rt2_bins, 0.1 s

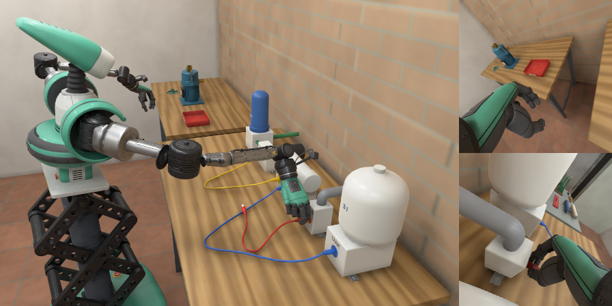R 563 -596 58, 12 -5 -99, -32 -95 1, 9, tips 15 32 125, 24 56 126, 7 57 125, -10 43 56, -22 42 51. L 423 425 151, 8 -12 -99, -82 -57 0, 30, tips 15 -24 124, 24 -69 125, 6 -69 125, -10 -40 66, -21 -39 60. Base. Camera -134 -1327 793, 45 77 -45, 86 -51 -1

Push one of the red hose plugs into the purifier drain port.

0 128 128 128 128 128 128 255 128 128 128 128 128 128 128 128 128 128 128 128 128 128 128 128 128 128 128 128 128 174 128 128 128 128 128 128 128 128 128 128 128 128 128 128 128 128 128 128
